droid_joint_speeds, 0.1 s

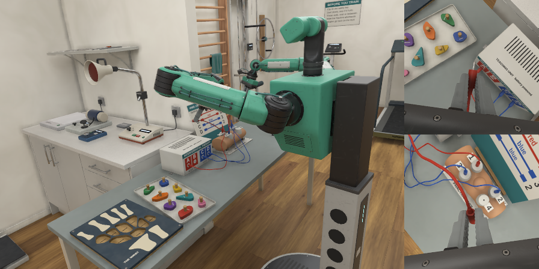R joints 107 60 -102 95 -77 71 -39, 652 -341 339, 26 27 -93, 93 -32 17, 11. L joints 112 31 -107 113 80 -95 123, 575 162 336, 36 35 -86, 70 -71 0, 11. Torso joints 716. Base. Camera -451 1096 747, 69 -65 -34, -70 -71 -8

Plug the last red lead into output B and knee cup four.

[0.00, 0.00, 0.00, 0.00, 0.00, 0.00, -0.01, 1.00, 0.00, -0.01, 0.00, 0.00, 0.00, 0.00, 0.00, 1.00, 0.000, 0.000, 0.000, 0.00]
